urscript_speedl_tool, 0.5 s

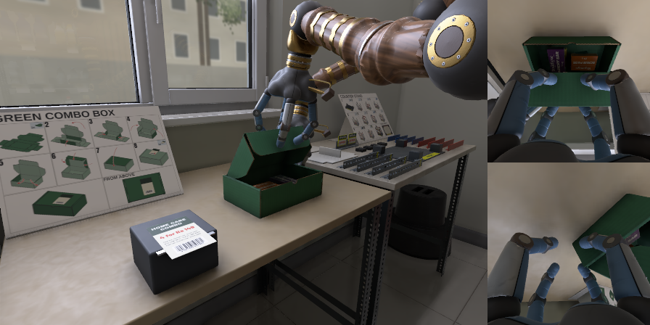R 147 253 904, -26 92 -27, -73 -38 -57, 64, tips 0 -42 179, 42 0 179, 0 42 179, -42 0 179. L 102 118 731, -17 96 21, -14 19 -97, 71, tips 0 45 179, 45 0 179, 0 -45 179, -45 0 179. Base. Camera 1067, 0 26 97, 100 1 0

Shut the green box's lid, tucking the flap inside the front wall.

speedl(in_tool([-0.001, -0.002, 0.000, 0.00, 0.00, 0.00]), a=5) # right
rq_move(171) # right
set_thumb([0.000, 0.000, 0.000]) # right
set_index([0.000, 0.000, 0.000]) # right
set_middle([0.000, 0.000, 0.000]) # right
set_ring([0.000, 0.000, 0.000]) # right
speedl(in_tool([0.027, 0.023, 0.034, 0.02, -0.01, 0.00]), a=5) # left
rq_move(164) # left
set_thumb([0.000, 0.000, 0.000]) # left
set_index([0.000, 0.000, 0.000]) # left
set_middle([0.001, 0.003, 0.000]) # left
set_ring([0.000, 0.000, 0.000]) # left
set_base([0.000, 0.000, 0.000])
